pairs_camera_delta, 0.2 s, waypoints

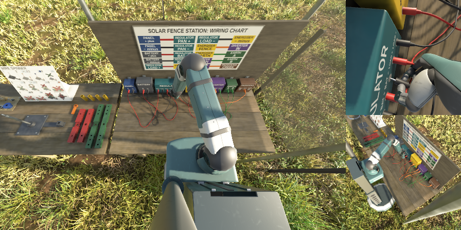R -23 -195 1023, -61 -30 73, 59 44 68, 2, tips 18 34 107, 18 56 109, 6 46 61. Base. Head 0 64. Camera 896, 0 -44 -90

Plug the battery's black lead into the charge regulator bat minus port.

position x=+0 y=-4 z=+1 rotation rx=+0.0 ry=+0.2 rz=+0.4 grip=-2 thumb thumb_x=+2 thumb_y=+21 thumb_z=-12 index index_x=+4 index_y=-21 index_z=-14 middle middle_x=+0 middle_y=-1 middle_z=+1 | base forward=+0 left=+0 turn_left=+0.0
